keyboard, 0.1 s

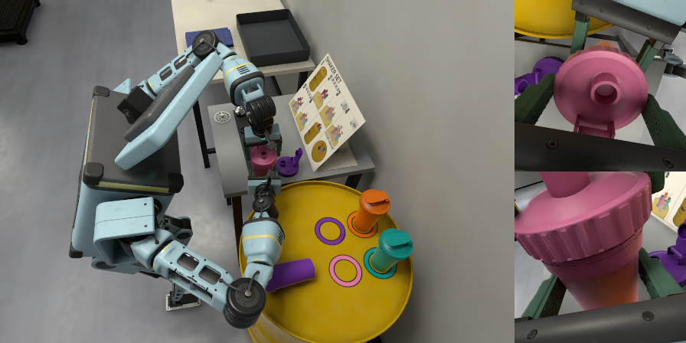R 26 941 718, -3 22 98, 100 1 3, 74. L 27 870 719, 5 100 0, -99 5 -12, 95. Base. Camera 1078, 1 80 60, 100 -1 0

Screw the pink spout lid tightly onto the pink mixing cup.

R> x10 L> f3 j1 x10
